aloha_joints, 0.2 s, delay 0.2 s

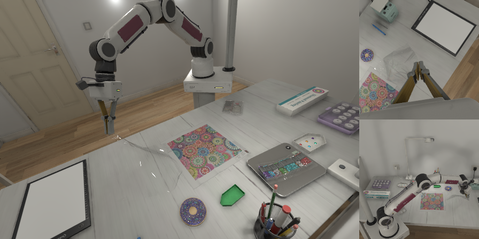R joints 20 48 62 9 46 -26, 744 -227 204, 41 -3 -91, 1 -100 3, 1. Camera 1106 202 561, -75 -29 -59, -28 95 -12
[0.347, 0.845, 1.087, 0.161, 0.807, -0.455, 0.01]

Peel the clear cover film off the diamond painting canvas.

[0.437, 1.009, 0.997, 0.245, 0.752, -0.601, 0.02]
